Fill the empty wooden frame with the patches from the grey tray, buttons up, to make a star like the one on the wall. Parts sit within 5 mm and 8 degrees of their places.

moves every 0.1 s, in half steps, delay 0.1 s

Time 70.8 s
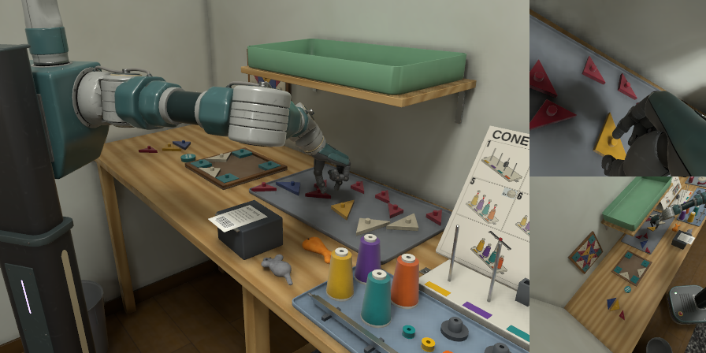C523 R540629515500600500592500538012t515528624i515566626m507543574r490540566l479539560e492554429

R573508404500510500500
R560510419500508500500e496502494
R546510437500506498500e502506502
R531510456500506498500
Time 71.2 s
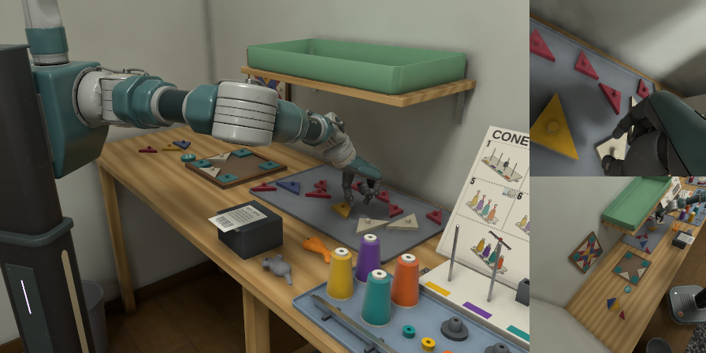C523 R555631497499600500595501532012t515528624i515566626m507543574r490540566l479539560e486552422

R516506473
R505502490
hold
hold
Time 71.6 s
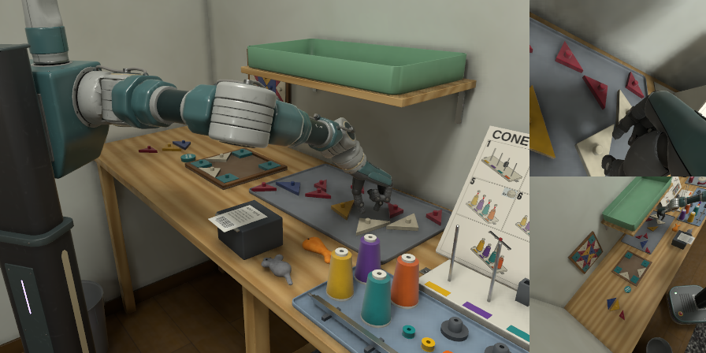C523 R559632493500600500595500530012t515528624i515566626m507543574r490540566l479539560e485552421

hold
hold
R496502498
R494502498
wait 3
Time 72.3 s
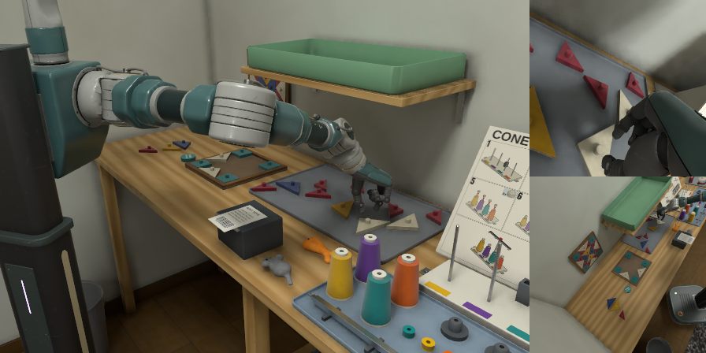C523 R558632493500600500595500531012t515528624i515566626m507543574r490540566l479539560e485552421

R498512502
R500526506
R500532506
R498530500
R496522498
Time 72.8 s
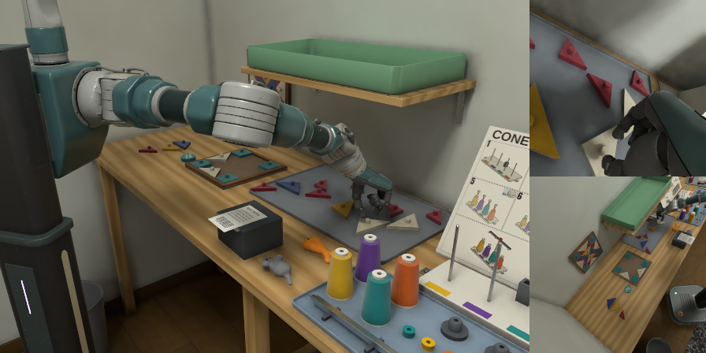C523 R559636494500600500595500531012t515528624i515566626m507543574r490540566l479539560e487553423

R496516498
hold
hold
hold
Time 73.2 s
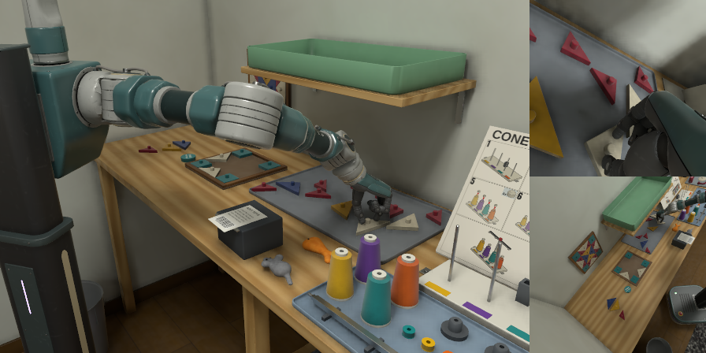C523 R559639493500600500595500530012t515528624i515566626m507543574r490540566l479539560e488553424

Rt500502500i500496500
Rt500504500i500494500
Ri500494500
Rt500504501i501494500
Rt500503500i501494500
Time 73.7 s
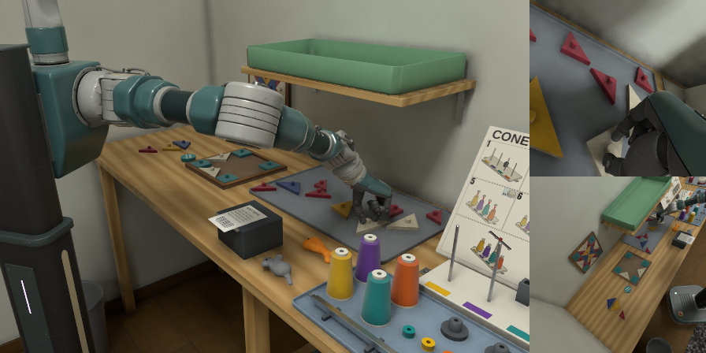C523 R559639493500600500595500530006t515531624i515561626m507543574r490540566l479539560e488553424

Rt500499500i501494500
Ri501493500
Rt500505499i500495498r500500499
Rt501512497i501493497m500500498r500500497l500500498
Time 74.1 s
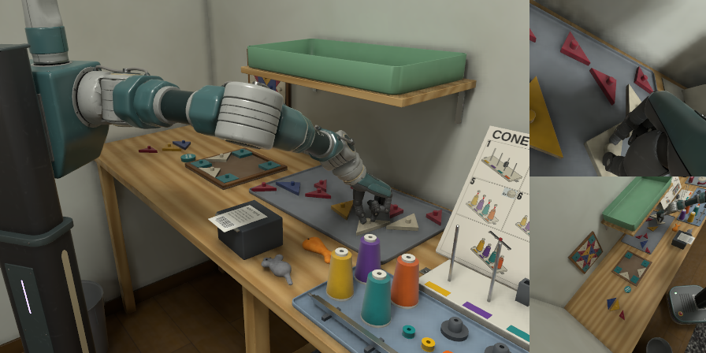C523 R559639493500600500595500530004t515530625i516556626m507543574r490540566l479539560e488553424

Rt501514497m500500497l501500497
R496498500i501492497m500500497r500500497
R494482502t501510498m500500497r500500497l501500497
R489464509i502490497m500500497r500500497
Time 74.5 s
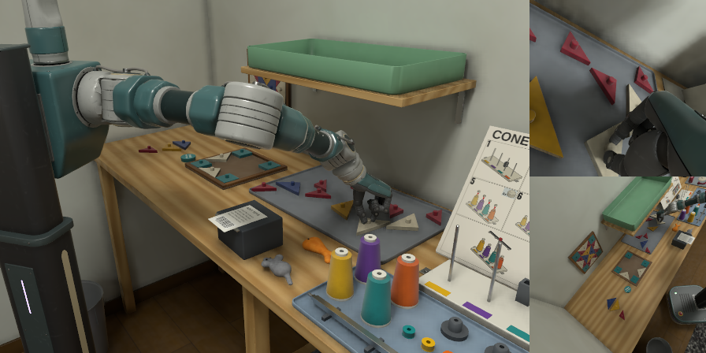C523 R559639493500600500595500530001t515534624i516556626m507543571r490540564l479539557e488553424

R468448530m500500497r500500497l500500498
R446446556t501509497m500500497r500500497l500500498
R426464584500502500500e526514530
R415484598m500500497r500501497l500501498e540520549
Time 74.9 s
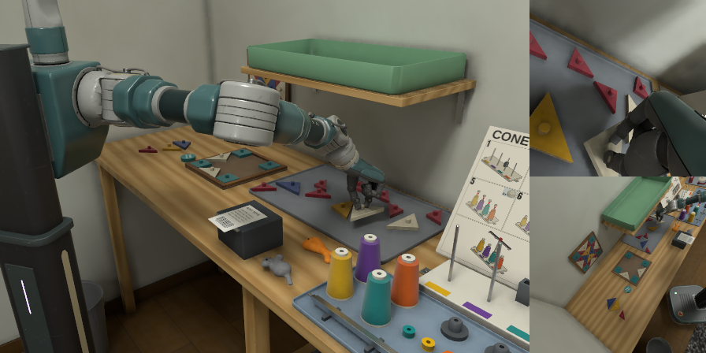C523 R554630499500600500595500530001t515534625i517556626m507543568r490540560l479539554e487552423

R409498607500504502500e551520568
R407500607e554514576
R407500607500502500500m500501498r499501499l500501499e557518590
R405500607500502500500
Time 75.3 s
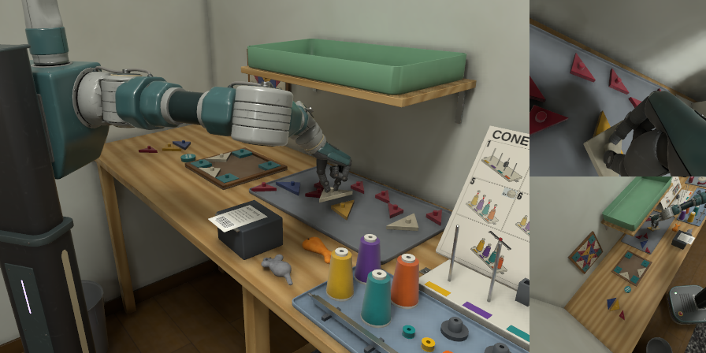C523 R537628520500600500596500528001t515534624i517556626m507543565r491541557l479540552e494555433

R407500607
R407502607500502500500m500501499r500501499l500501499
R407500607500502500500
R405500607500502502500
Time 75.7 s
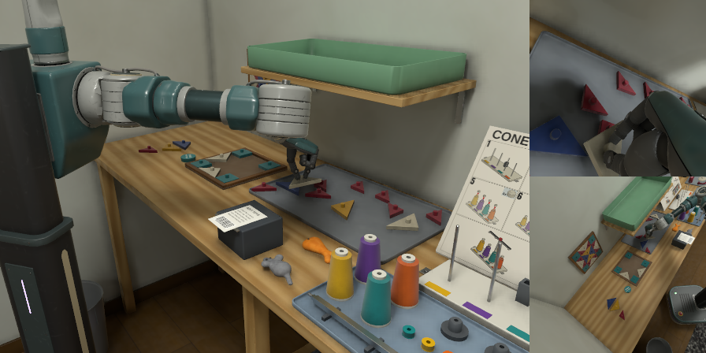C523 R520628541500600500596500527002t515534624i517556626m507545563r490542557l478541552e504558453

R405500607500502502500
R407502605e505514646
R409504603500502500500
R413506601500504500500
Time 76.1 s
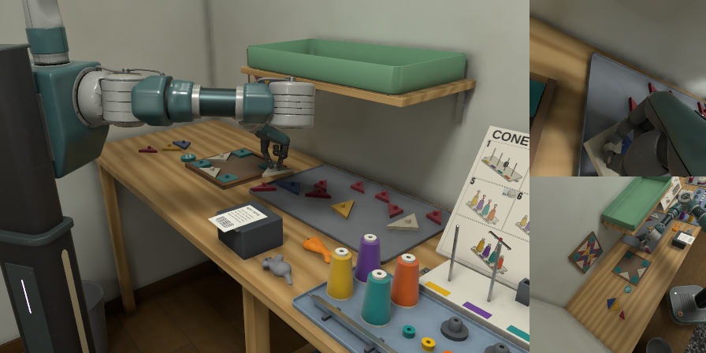C523 R501629563500600500597500525002t515534624i517556626m507545563r490542556l478542551e508562481

R422510586
R435512571
R453510549
R468508532502500500500
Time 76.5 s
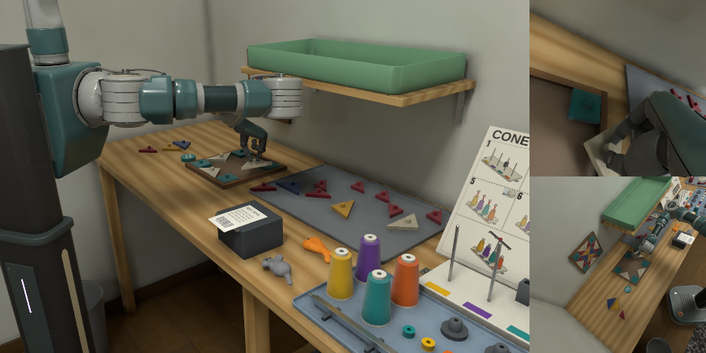C523 R487630581500600499597500524002t515534624i517556626m507545563r490542556l478542551e504564505

R483504515
hold
hold
hold
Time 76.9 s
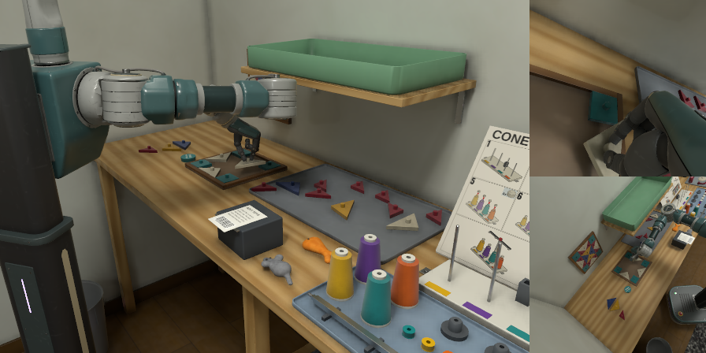C523 R483631586500600500597500523002t515534624i517556626m507545563r490542556l478542551e502566511

Rt502509497r500501499
hold
R498500498
hold
hold
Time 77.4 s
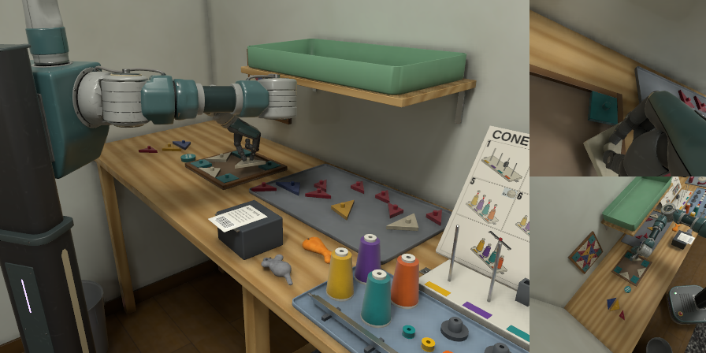C523 R483631586500600500597500524002t516534624i517556626m507545563r490543556l478542551e502566511

R498510496500502498500
R498520494500504498500
R498526494
R498524496e498506502
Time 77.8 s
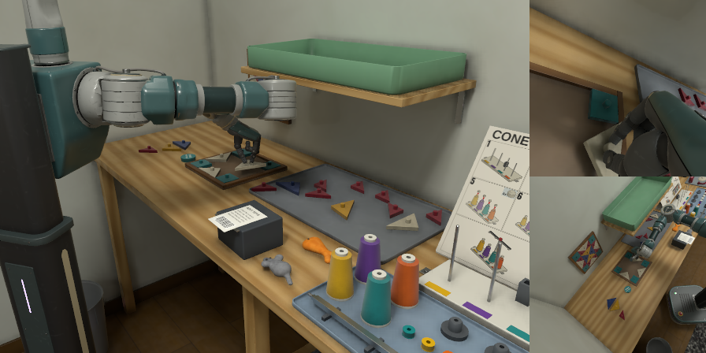C523 R483634585501600500598499522002t516534624i517556626m507545563r490543556l478542551e502567511

R496520498
R496514498500498500500
R499510490500486500500
R505504480500472500500
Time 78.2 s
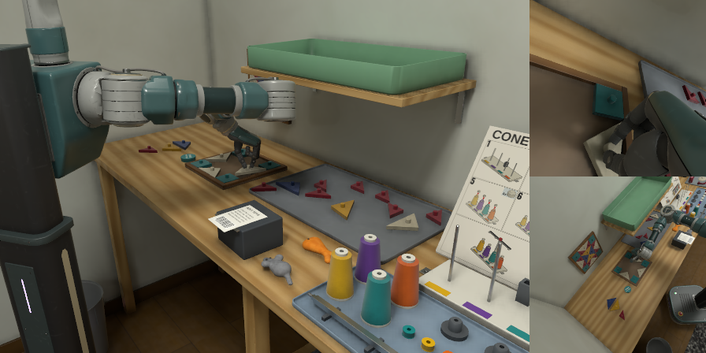C523 R483637585501600500597499522002t516534624i517556626m507545563r490543556l478542551e501568512

R506500475500468500500
R503500480500472498500
R499502490500482498500
R498506496
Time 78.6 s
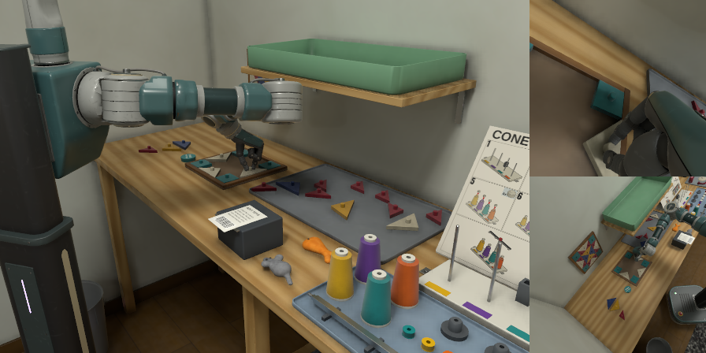C523 R484638581501600500591499542002t516534624i517556626m507545563r490543556l478542551e504567504

R498506498
hold
hold
hold
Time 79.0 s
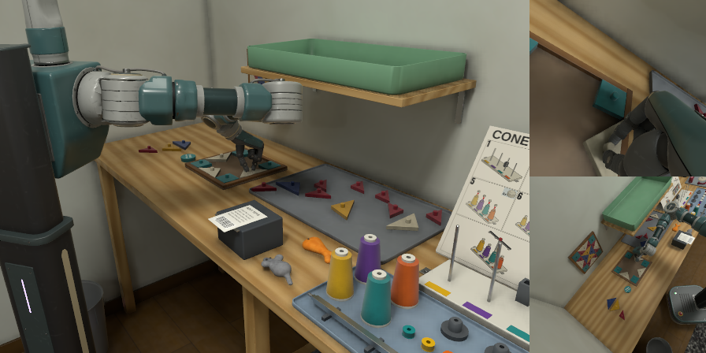C523 R484639581501600500590499543002t516533624i517556626m507545563r490543556l478542551e504567503

Rt500504499i500495498
Rt499500500i500499500
Rt500499500i500501500
Rt500499500i500502500
Rt500498500i500502500
Rt500497500i500503500
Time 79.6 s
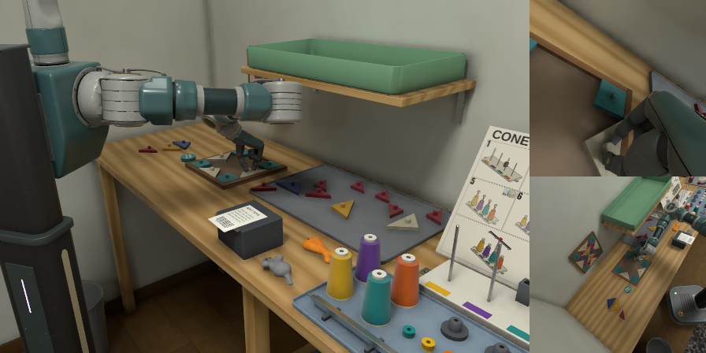C523 R484639581501600500590499543005t516531624i517557626m507545563r490543556l478542551e504567503

Rt499494500i499509500m500498503r500499504l500499503
Rt499496500m500499503r500499503
Rt499499500m500499507r500498507l501498506
Rr500499504
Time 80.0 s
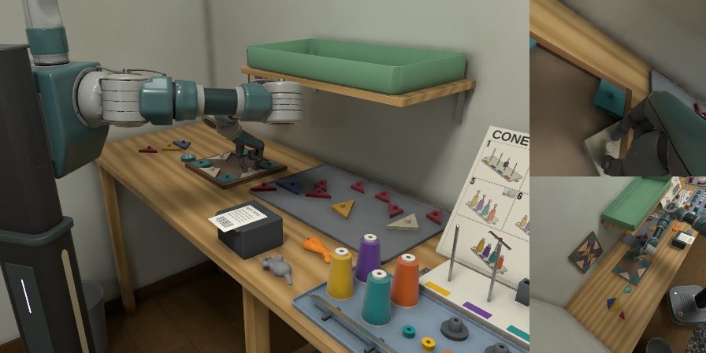C523 R484639581501600500590499543012t516527624i516564626m507544565r490542558l478541553e504567502

Ri500500499l500500503
Rm500500502r500500502l500500502
R498490498i499499500m500500502r500500502l500500502
R502474494i499500500
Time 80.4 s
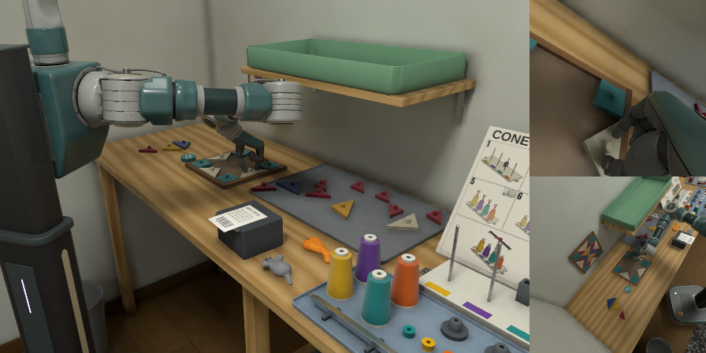C523 R484639581501600500590499543012t515527624i516566625m507544570r490541563l478540557e504567503

R519458479500496500500m499500502r500500502
R543452457500490500500m499500502
R569462433500484502500m500500502
R588478415500482502500m500500502r500499501
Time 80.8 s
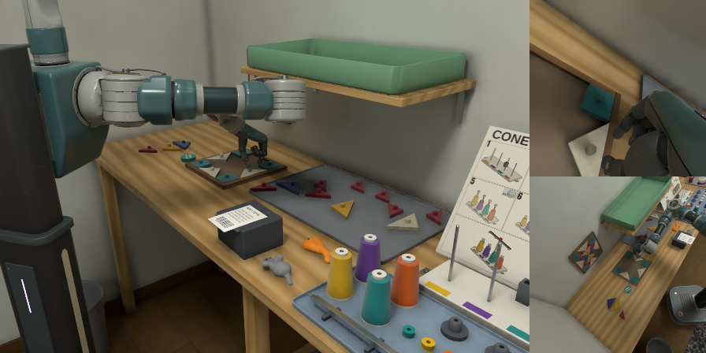C523 R488632578501600500589499546012t515527624i515566625m506543573r490541565l478540559e506564495

R598494407500480500500
R600500407500478498500
R600500407500476500500
R600500407500478500500
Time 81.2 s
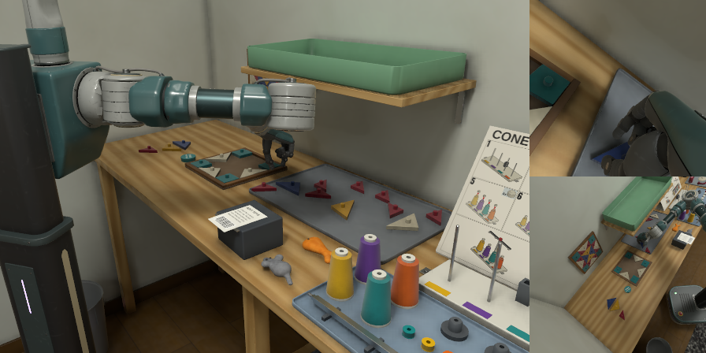C523 R508629560500600500582500558012t515527624i515566625m506543574r490540566l478540559e507560466

R601500404500478500500e471486400
R600502407500478498500e470490418
R600504407500478498500e471494436
R598508407500478498500e477494456
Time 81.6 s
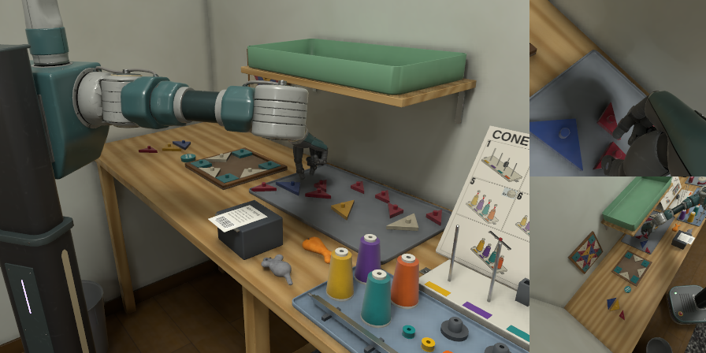C523 R528629542500600500572500570012t515527624i515566625m506543574r490540566l478540559e500557443

R600508407500478500500e482494469
R600506407500478500500e491496487
R598502407500478498500e500506498
R596500407500478498500e507518510
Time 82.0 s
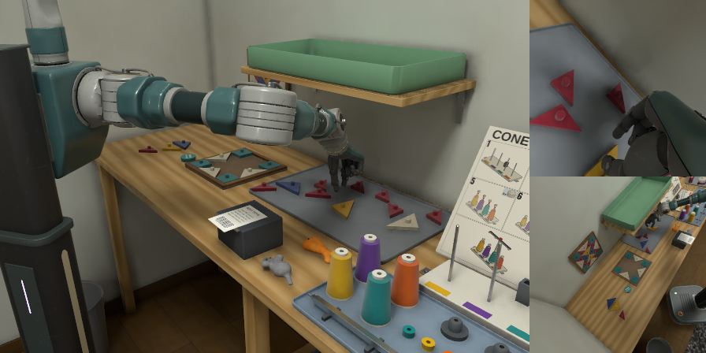C523 R549631523499600500560500580012t515527624i515566625m506543574r490540566l478540559e494555433

R594500409500476498500e514528525
R590502411500476500500e523532540
R580502420500478500500e534530556
R565502433500482500500
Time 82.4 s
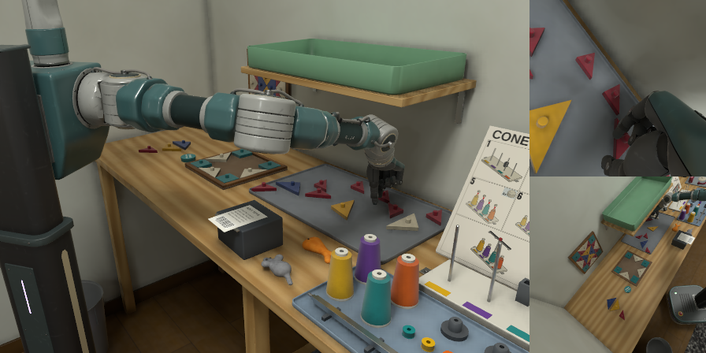C523 R569631504500600500548500588012t515527624i515566625m506543574r490540566l478540559e494559433

R546504449500486500500
R527504464500490500500
R512502477
hold
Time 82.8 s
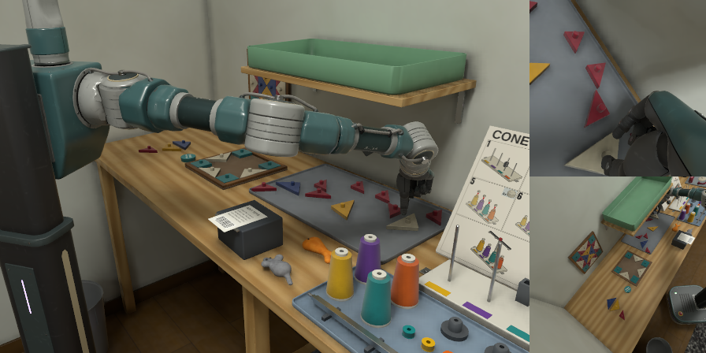C523 R582632493499600501539500592012t515527624i515566625m506543574r490540566l478540559e498562440

hold
hold
hold
R488512505
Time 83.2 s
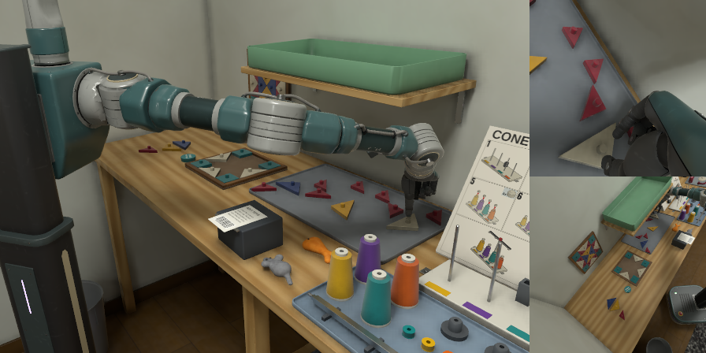C523 R583632492500600500538500593012t515527624i515566625m506543574r490540566l478540559e499562441

R489524511
R489528511500498500500
R486524505
R484516499
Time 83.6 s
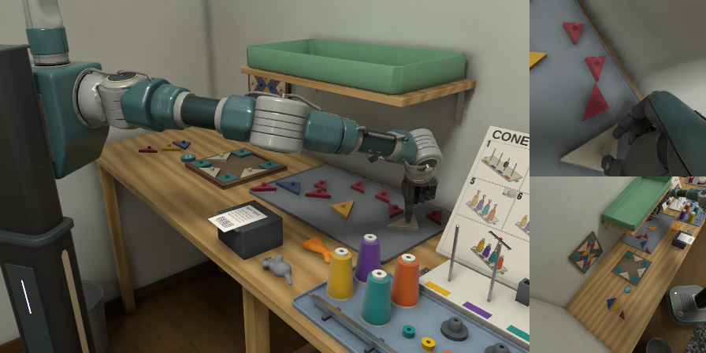C523 R584636494499600500537500593012t515527624i515566625m506543574r490540566l478540559e501562444

R482510497
hold
hold
hold
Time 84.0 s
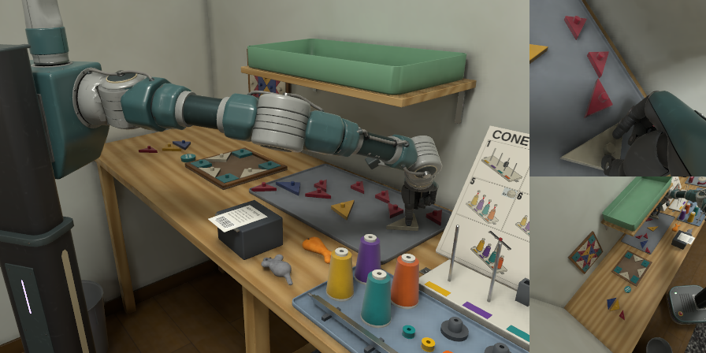C523 R584639493500600500537500593012t515528624i515566625m506543574r490540566l478540559e501563446

Rt500505500i501495500
hold
Ri500495500
Rt499506500i500495500
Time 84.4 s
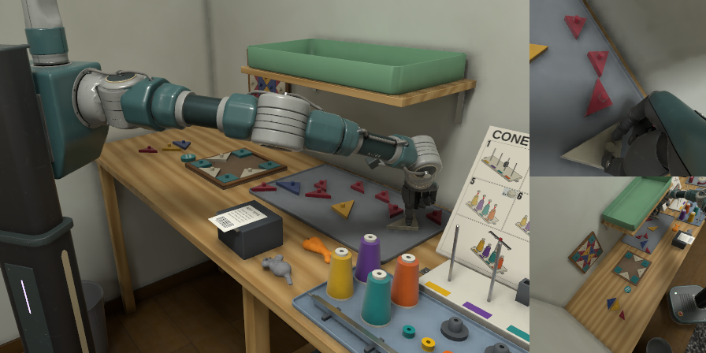C523 R584639493500600500537500593007t515531625i516562625m506543574r490540566l478540559e501563446

Rt500504500i500495500
Rt500505500i501495500
Rt500500499i501495500
Rt500504499i500497499
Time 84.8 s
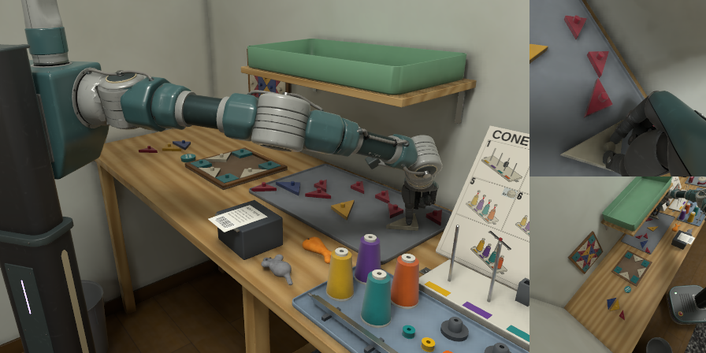C523 R584639493500600500537500593002t515533625i516558626m506543574r490540566l478540559e502563447

Rt501508497i501493497m500500498r500501498l501500499
Rt501512497i501493497m500500497r500500497l501500497
R478490502t500511497
R476472506500502502500m500500497r500500497
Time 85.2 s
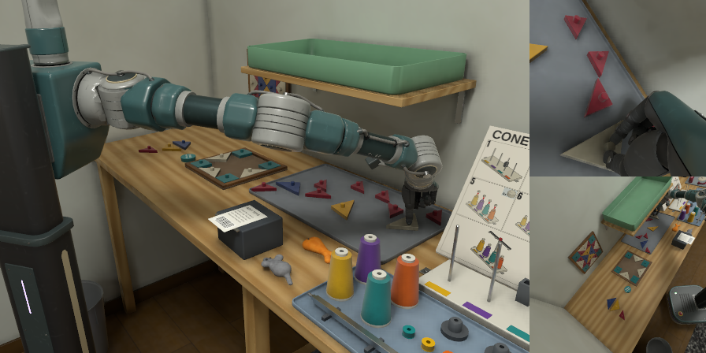C523 R584639493500600500537500593001t515534624i516557625m506544572r490540564l479540557e502563447

R465460521500508502500t500508498i501493498m500500497r500500497l500500498
R445456544500516502500t501505499i501496499m500500497l500500498
R427466571500524500500t501504499m500500497r500501498
R416482590500530500500l500501499
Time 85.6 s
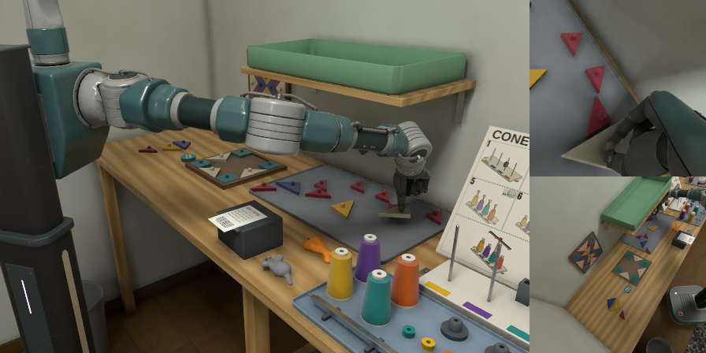C523 R578632500500600500544500590001t515534624i516557626m506544569r491540561l479540555e498562440

R413494601500532500500t501506498i501494498m500500498
R411498601502532502500t501507498i501493498m500500498r499501499l500501499e514484523
R413498599502532502500t501508498i501492497r499501498e519494535
R415498596502534500500t501509498m500501498l500501498e523502542
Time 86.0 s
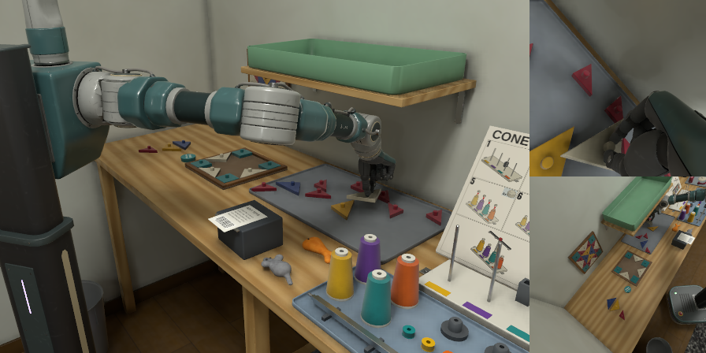C523 R562631519500600500562500578001t515534624i516557626m506544566r490541560l479541554e496556436

R413500599502534500500i501492497m500501498r500501498
R411500603502536500500m500501497r500501498
R407500605500536502500r500501498l500500499
R405500607500536502500
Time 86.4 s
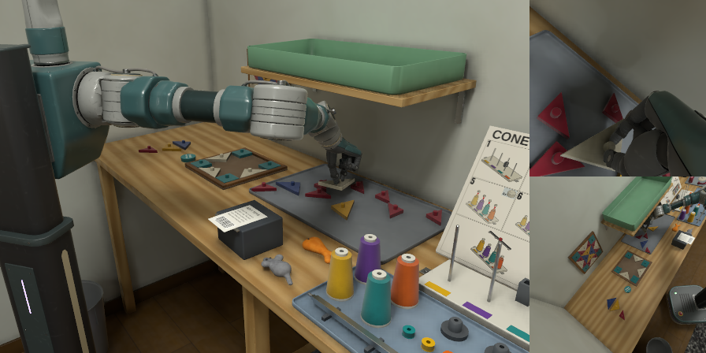C523 R547631536500600500577500564001t515535625i516557625m506545564r490542557l478542552e500557443

R403500607500536500500
R403498607500536500500
R403500607500536500500e521516647
R405500607500538502500
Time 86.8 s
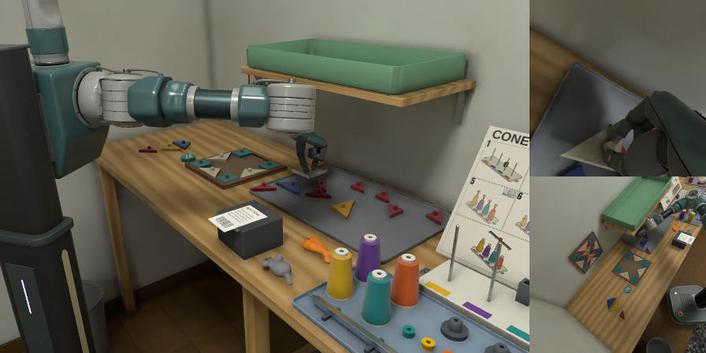C523 R527631561500600500591500541001t515535625i516557625m506545563r490543556l478542551e507560465

R405498607500538500500
R403500605500536502500
R403500605500534500500
R405494603500534500500e449518654
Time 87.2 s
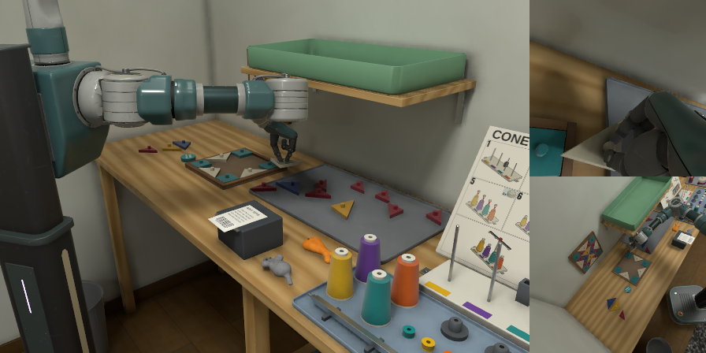C523 R509631583500600500599500516001t515535625i516557625m506545563r490543556l478542551e507563495

R407490601500534500500t501508498i501493498e438512643
R418494588500530500500t501509497i501492497e433512625
R431504573500526500500
R450510552500518500500t501508497
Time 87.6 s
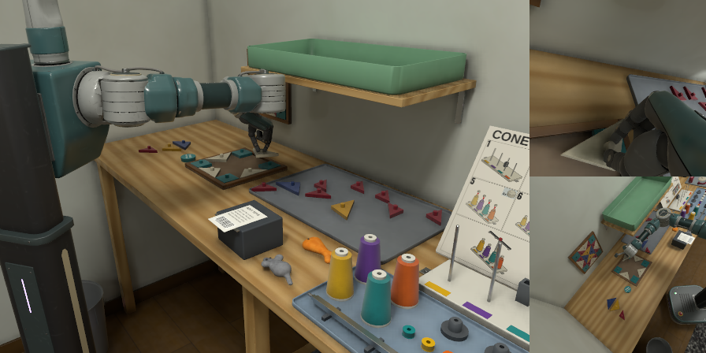C523 R492630602500600499600500494001t515535624i516557625m506545563r490543556l478542551e495565523

R464510535502512500500
R481506515
Rt501506499i501494499
Rt501504499i501496499m500499502r500500501l501500501
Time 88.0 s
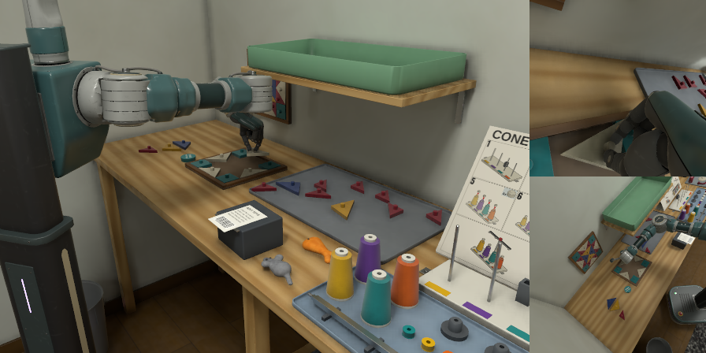C523 R486631609500600500599500487001t515535624i516557625m506545563r490543556l478542551e488568534

R498498498500500500500m500499503r500499502l501499502
Rm500499504r500499503
Rl500499502
R498506498
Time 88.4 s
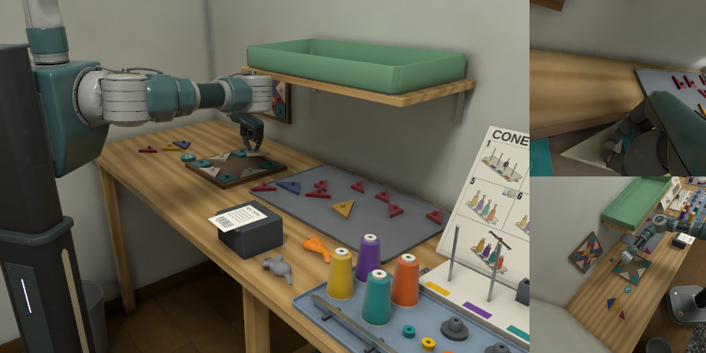C523 R486631609500600500599500486001t516534624i516557625m506544566r490542559l479541553e488568534

R498516498500498500500
R498524498500496500500
R496526498
R496524498
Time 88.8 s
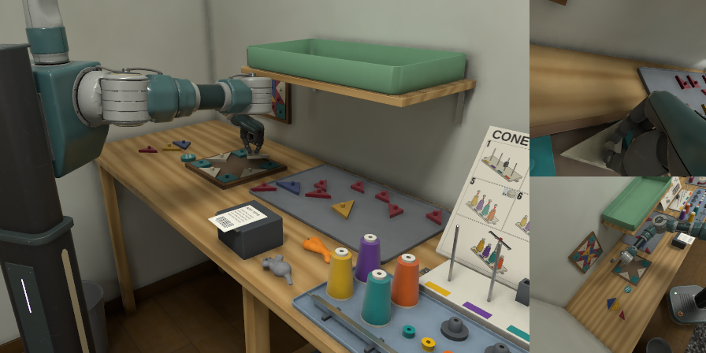C523 R486634609500600500599500488001t516534624i516557625m506544567r490542559l478540554e487569534

R496518496
R500512500500508500500
R505506508500522500500
R507504516500532500500
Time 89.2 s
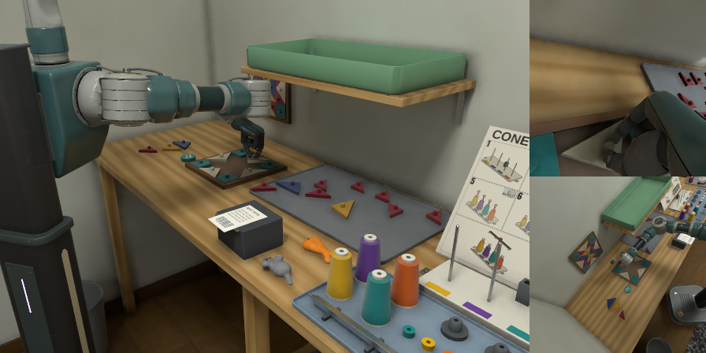C523 R487638609500600500599500485001t516534624i516557625m506544567r490542559l478540554e487571534

R507500516500532500500
R505502510500522500500
R502504502500512500500
hold
